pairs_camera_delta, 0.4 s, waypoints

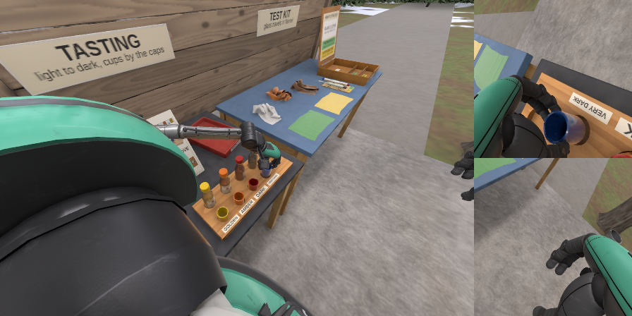R 458 48 313, 2 69 73, 60 -59 54, 50, tips 15 14 124, 24 79 125, 6 79 126, -10 40 66, -21 39 59. L 123 35 659, -8 60 80, -95 20 -24, 32, tips 15 -23 124, 23 -72 125, 6 -69 125, -10 -43 56, -22 -42 51. Base. Head 45 45. Camera 584, -3 -69 -72

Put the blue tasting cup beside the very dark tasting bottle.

R: position x=+0 y=+0 z=+0 grip=-1 thumb thumb_x=+0 thumb_y=+0 thumb_z=+0 index index_x=+0 index_y=+1 index_z=+0 middle middle_x=+0 middle_y=+0 middle_z=+0 ring ring_x=+0 ring_y=+0 ring_z=+0 little little_x=+0 little_y=+0 little_z=-1 | L: position x=+1 y=+7 z=+8 grip=-15 thumb thumb_x=+2 thumb_y=-20 thumb_z=-5 index index_x=-1 index_y=+11 index_z=-3 middle middle_x=+0 middle_y=+9 middle_z=-3 ring ring_x=+0 ring_y=+1 ring_z=+0 little little_x=+1 little_y=+1 little_z=+0 | base forward=+0 left=+0 turn_left=+0.0
